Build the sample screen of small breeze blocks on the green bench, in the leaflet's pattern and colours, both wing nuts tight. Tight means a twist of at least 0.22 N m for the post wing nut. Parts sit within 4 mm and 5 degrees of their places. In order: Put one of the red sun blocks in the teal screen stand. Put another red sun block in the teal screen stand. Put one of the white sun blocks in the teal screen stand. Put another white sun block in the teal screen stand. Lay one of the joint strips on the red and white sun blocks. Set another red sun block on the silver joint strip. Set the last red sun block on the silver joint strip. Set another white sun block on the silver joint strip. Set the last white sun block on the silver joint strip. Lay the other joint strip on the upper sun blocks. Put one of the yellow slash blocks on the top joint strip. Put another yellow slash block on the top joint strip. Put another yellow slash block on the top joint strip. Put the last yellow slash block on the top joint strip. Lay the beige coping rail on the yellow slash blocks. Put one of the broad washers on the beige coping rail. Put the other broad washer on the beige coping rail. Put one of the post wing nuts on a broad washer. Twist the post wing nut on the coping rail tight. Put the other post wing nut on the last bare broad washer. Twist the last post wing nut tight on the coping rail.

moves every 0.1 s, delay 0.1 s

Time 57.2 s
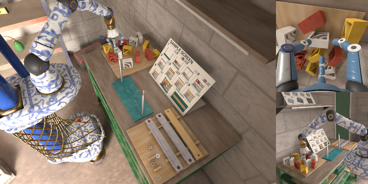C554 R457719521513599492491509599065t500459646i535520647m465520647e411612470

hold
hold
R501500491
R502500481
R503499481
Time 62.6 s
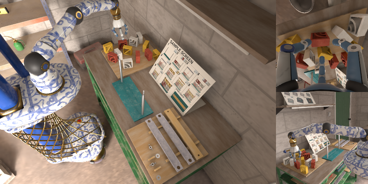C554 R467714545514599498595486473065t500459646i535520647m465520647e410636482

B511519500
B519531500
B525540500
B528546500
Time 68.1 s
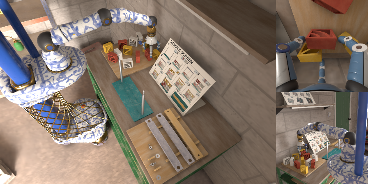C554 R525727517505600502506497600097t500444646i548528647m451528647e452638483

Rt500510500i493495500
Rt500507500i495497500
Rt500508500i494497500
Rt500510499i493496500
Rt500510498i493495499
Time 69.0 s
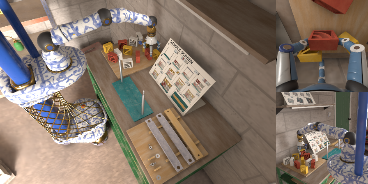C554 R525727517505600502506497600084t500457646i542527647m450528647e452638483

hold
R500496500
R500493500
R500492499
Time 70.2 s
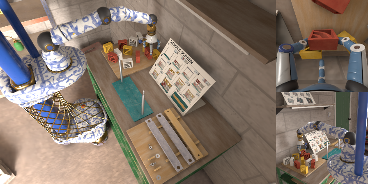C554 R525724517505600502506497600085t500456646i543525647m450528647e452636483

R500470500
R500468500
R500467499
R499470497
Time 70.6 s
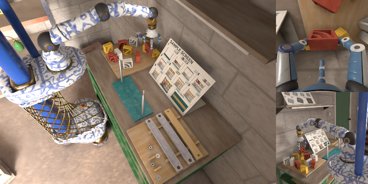C554 R525711517505600503506497600085t500456646i543525647m450528647e450630482

R495480487
R492491476
R490498470500501501500
R490501469
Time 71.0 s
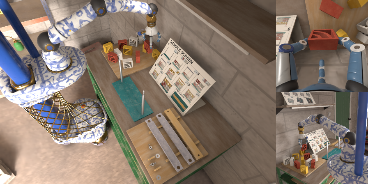C554 R523704509505600503506497600085t500456646i543525647m450528647e448621479

R490503470
R490503469e493482489
R490502469499501500500
R490502470
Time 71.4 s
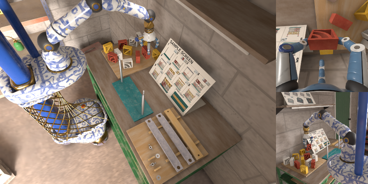C554 R519705496505600503507497600085t500456646i543525647m450528647e445611472

R490502469
R490502469500501501500
R490503470
R490503470
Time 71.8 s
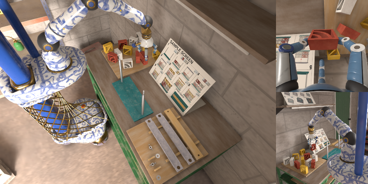C554 R514707482505600502509497600085t500456646i543525647m450528647e442605466

R490503471
R491505474499501500500
R495511484
R498518494
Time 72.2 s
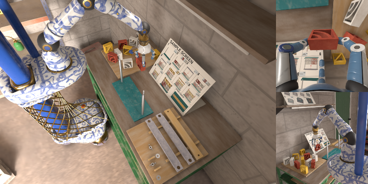C554 R511709470506600502509498600085t500456646i543525647m450528647e441601460

R500521499
R500521500
R499521500
R499520501
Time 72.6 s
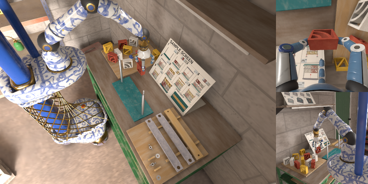C554 R511719469505600502509498600085t500456646i543525647m450528647e444605460

R500517500
R500514500
R500507500
hold
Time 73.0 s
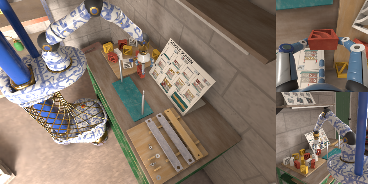C554 R511726470505600501509498600085t500456646i543525647m450528647e447610460

hold
hold
hold
R500501500
R500503500
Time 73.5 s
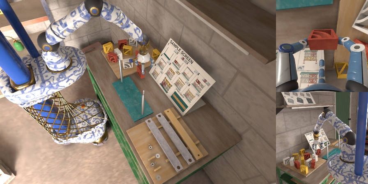C554 R511726470505600501510498600085t500456646i543525647m450528647e447610460

R500504500
R500503500
R500503500
R500504500
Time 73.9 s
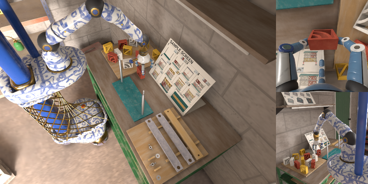C554 R511728470505600501510498600085t500456646i543525647m450528647e448611460

R500504500
R499504500
R499504500
R500499500
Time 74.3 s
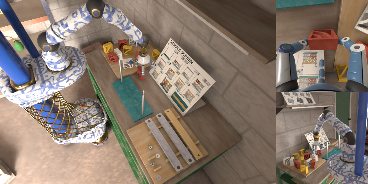C554 R511730470505600501510498600085t500456646i543525647m450528647e448612460

hold
hold
hold
hold
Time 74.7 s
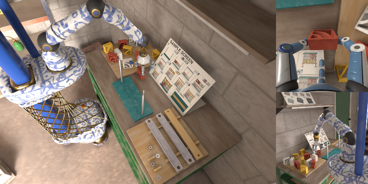C554 R511730470505600501510498600085t500456646i543525647m450528647e448612460

hold
Rt500499501i496498500
Rt500499500i498499500
Rt500501500i501500500
R500500500t500501499i502500500m499501500
Rt500500499i502501500m498501500
Rt500498500i503501500m497502500
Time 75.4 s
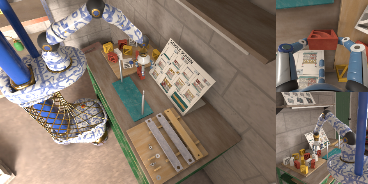C554 R511730470505600501510498600087t500454647i544526647m450529647e448612460

Rt500496500i504502500m496502500
Rt500486500i508504500m492505500
Ri506503500m494504500
Rt500491500m498502499
Rm502499499
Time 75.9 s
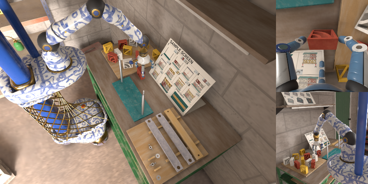C554 R511730470505600501510498600106t500442646i551529647m442533647e448612460

Rm503498499
Rm503498500
R500494500501500499500m503498500
R499487500502500497500m503498500
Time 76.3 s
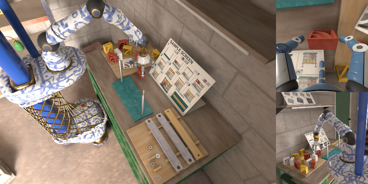C554 R511730470505600502510498600106t500440646i552530647m445531646e448612460

R499482500502500496500
R500479500502500496500
R500481500502500497500
R499486500502500498500
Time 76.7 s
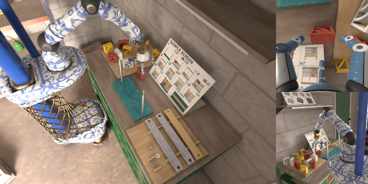C554 R511722470511599505509494599104t500440647i552530647m447530646e444606458

R500492500
hold
R500500499500500500500
hold
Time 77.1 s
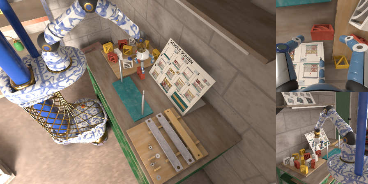C554 R511719470513599506509493599104t500440647i552530647m447530646e442603457

hold
R495492498502499503500m502499500
R489487495505498507500t500506500i495497499m507496500
R486497493506498509500t500511500i491495499m511494500
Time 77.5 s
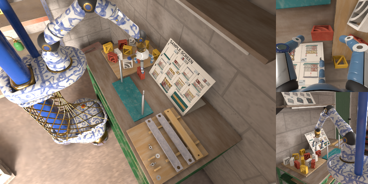C554 R509717469510599508508491599104t500440647i552530647m448529646e442602455

R486510492506498509500t500511500i490494500m511494501
R492516496504499506500t500508500i489494500m511494500
R497515498i495497500m504498500
R500509499t500503500i496497500m504498500
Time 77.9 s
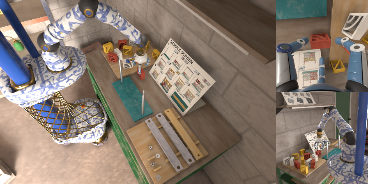C554 R504721467499599515508485599077t500452647i540523647m461522647e444604449

R500503500t500504500i496498500m503498500
Rt500505500
Rt500505500
Rt500506499i493496499m508496499
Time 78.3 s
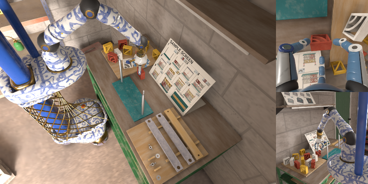C554 R504722467499599515508485599068t500457647i536521646m464521646e445606449

Rt500502500i500499500m501500500
Ri501500500m499501500
hold
R500501500
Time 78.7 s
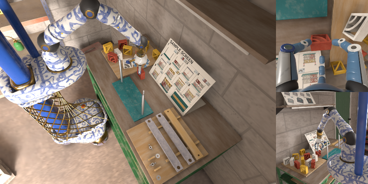C554 R504722467499599515508485599064t500460646i535520646m466520646e445606449

R500507500
R500512500500501500500
R500513501
R499512501
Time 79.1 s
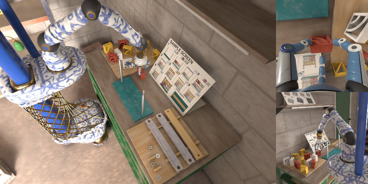C554 R504726467499599515509485599065t500459647i535520646m465520646e446608449

R499506500
R500502499
hold
R500500500
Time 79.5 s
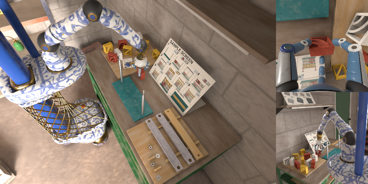C554 R504728467499599515509485598065t500459647i535520646m465520646e447609449

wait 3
Rt500509500i493496500m509494501
hold
Rm510494501
Rt500502500m510495499
